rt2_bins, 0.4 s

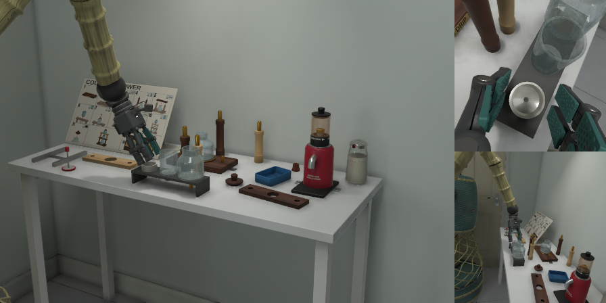R 679 -108 92, 35 -34 -87, -69 -72 0, 59. Camera 122 -1739 631, 43 85 -30, 89 -45 0

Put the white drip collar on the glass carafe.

0 133 123 115 128 128 128 122
